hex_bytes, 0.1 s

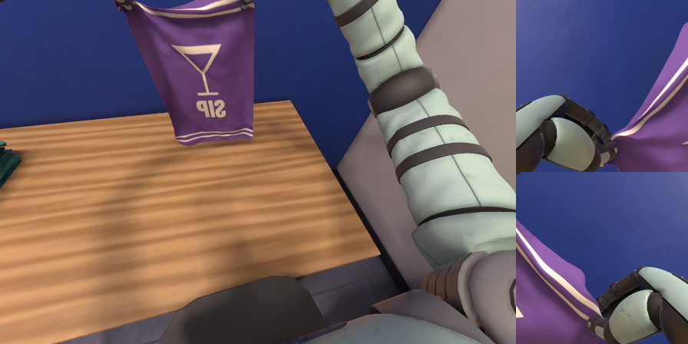R -26 90 491, -16 93 34, -40 -38 84, 0, tips 13 36 102, 18 48 105, 3 48 104. L -234 90 441, -2 93 37, 6 37 -93, 0, tips 15 -37 102, 17 -49 105, 3 -49 105. Base. Head -15 45. Camera 1340, 3 80 60, 100 -4 0

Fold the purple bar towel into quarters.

800800800800800800FFF800800800800800800800800800800800800800800800FFF800800800800800800800800800800800800800800
